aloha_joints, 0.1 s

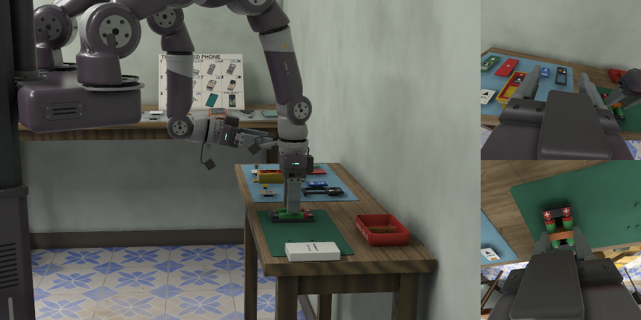R joints 9 55 27 80 -1 17 19, 461 -256 36, 0 0 -100, -47 -88 0, 47. L joints -27 52 52 77 1 -80 0, 526 -49 145, 88 -44 -19, -45 -89 0, 76. Torso joints 792. Base. Camera -394 -1396 467, 52 83 -22, 85 -53 0
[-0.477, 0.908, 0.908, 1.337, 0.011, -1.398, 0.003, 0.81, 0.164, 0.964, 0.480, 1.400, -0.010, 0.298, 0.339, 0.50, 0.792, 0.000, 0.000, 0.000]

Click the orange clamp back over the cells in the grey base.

[-0.477, 0.909, 0.907, 1.336, 0.011, -1.397, 0.003, 0.81, 0.163, 0.994, 0.484, 1.379, -0.017, 0.278, 0.346, 0.39, 0.792, 0.000, 0.000, 0.000]
